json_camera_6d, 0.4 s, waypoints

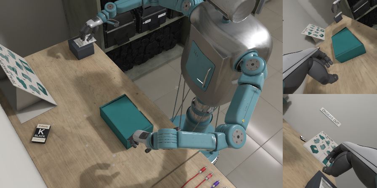R -314 -313 1562, -47 82 32, -52 3 -85, 24, tips 15 27 125, 21 66 125, 4 66 125. L 1 221 1148, -5 63 78, 83 46 -32, 36, tips 15 -21 124, 21 -72 125, 4 -72 126. Base. Camera 1169, 5 -63 -77
{"right": {"position": [-0.314, -0.313, 1.562], "rotation": [0.709, 0.568, -0.417, -0.524, 0.029, -0.851], "gripper": 0.024, "thumb": [0.015, 0.027, 0.125], "index": [0.021, 0.066, 0.125], "middle": [0.004, 0.066, 0.125]}, "left": {"position": [0.001, 0.221, 1.148], "rotation": [0.560, -0.625, 0.543, 0.826, 0.465, -0.318], "gripper": 0.036, "thumb": [0.015, -0.021, 0.124], "index": [0.021, -0.072, 0.125], "middle": [0.004, -0.072, 0.126]}, "base": [0.000, 0.000, 0.000]}

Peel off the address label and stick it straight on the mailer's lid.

{"right": {"position": [-0.313, -0.313, 1.562], "rotation": [0.710, 0.568, -0.417, -0.523, 0.029, -0.852], "gripper": 0.024, "thumb": [0.015, 0.027, 0.125], "index": [0.021, 0.066, 0.126], "middle": [0.004, 0.066, 0.125]}, "left": {"position": [0.002, 0.221, 1.148], "rotation": [0.560, -0.625, 0.544, 0.827, 0.464, -0.317], "gripper": 0.036, "thumb": [0.015, -0.021, 0.124], "index": [0.021, -0.072, 0.125], "middle": [0.004, -0.073, 0.125]}, "base": [-0.034, -0.001, -0.152]}
